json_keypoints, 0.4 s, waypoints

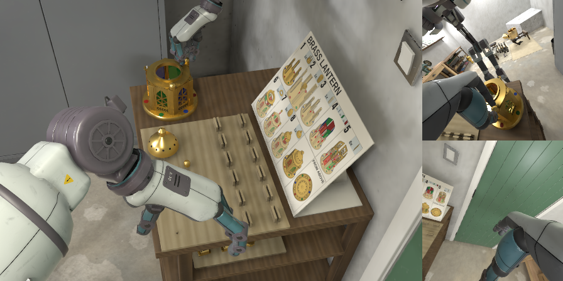R 493 -488 428, -1 -1 -100, 90 -44 0, 119, tips 21 -14 152, 30 130 154, 6 130 155. L 708 250 139, 0 -3 -100, 95 31 0, 2, tips 19 -42 152, 24 -74 154, 9 -55 79. Base. Camera 382 -878 1109, 22 62 -75, 95 -32 2
{"right": {"points": [493.3, -487.3, 547.8, 430.3, -457.6, 427.9, 555.0, -519.1, 427.7], "thumb": [21.3, -13.6, 151.9], "index": [29.9, 129.6, 153.6], "middle": [5.8, 130.3, 154.5]}, "left": {"points": [707.3, 252.7, 259.0, 718.1, 253.0, 139.0, 697.3, 246.2, 139.1], "thumb": [18.5, -42.2, 152.4], "index": [24.2, -73.7, 154.3], "middle": [9.1, -55.4, 78.9]}, "base": [0.0, 0.0, 0.000]}

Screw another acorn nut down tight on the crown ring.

{"right": {"points": [492.0, -486.9, 548.3, 429.1, -457.4, 428.3, 554.0, -518.4, 428.4], "thumb": [21.2, -13.5, 151.9], "middle": [5.7, 130.2, 154.5]}, "left": {"points": [705.3, 251.9, 259.2, 715.0, 248.4, 139.3, 696.2, 255.3, 139.2], "thumb": [24.3, -55.1, 148.4], "index": [26.1, -61.9, 150.5], "middle": [9.1, -55.5, 79.0]}, "base": [0.1, -0.1, 0.000]}
